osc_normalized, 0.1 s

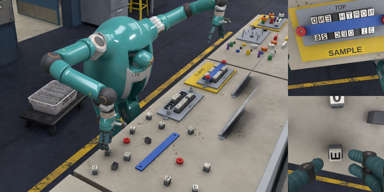R 429 -487 60, -1 -1 -100, 50 -87 0, 35, tips 0 -27 145, 12 25 147, -12 26 147. L 276 517 248, 1 0 -100, 3 -100 0, 126, tips 0 75 145, 12 -74 147, -12 -74 147. Base. Camera 1284 -1199 954, -58 63 -51, 72 70 4

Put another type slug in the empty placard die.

[0.004, 0.004, -0.050, 0.000, 0.000, 0.000, 0.44, 0.000, 0.000, 0.000, 0.000, 0.000, 0.000, 0.000, 0.000, 0.000, 0.000, 0.000, 0.000, 0.000, 0.000, 0.000, -1.00, 0.000, 0.000, 0.000, 0.000, 0.000, 0.000, 0.000, 0.000, 0.000, 0.000, 0.000, 0.000]
